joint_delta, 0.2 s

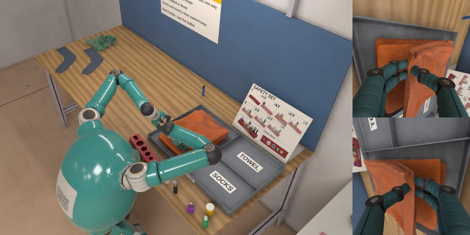R joints 116 58 -86 131 -116 82 103, 470 -83 127, 53 1 -85, -85 0 -53, 4, tips 0 -10 143, 12 11 145, -12 11 145. L joints 111 61 -81 133 -118 86 100, 473 107 131, 55 1 -83, 83 1 55, 1, tips 0 8 143, 12 -11 145, -12 -10 146. Torso joints 426. Base. Camera -358 -1032 1488, 46 58 -68, 78 -63 -1

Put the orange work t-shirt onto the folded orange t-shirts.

R486492488509488497513496t500516492i500487494m500486494 L489492484508489495517499t500483491i500514494m500514493 B500500500
